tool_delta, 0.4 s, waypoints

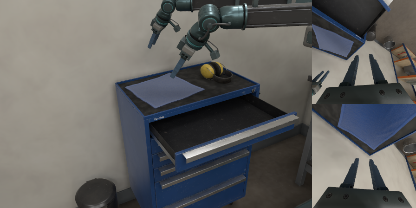R -42 350 1310, -38 83 40, -49 19 -85, 32. L 50 349 901, -42 83 36, -43 17 -89, 32. Camera 1568, -3 47 88, 100 6 0

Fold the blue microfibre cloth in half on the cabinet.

R403518525505479526500 L401397552504479523500
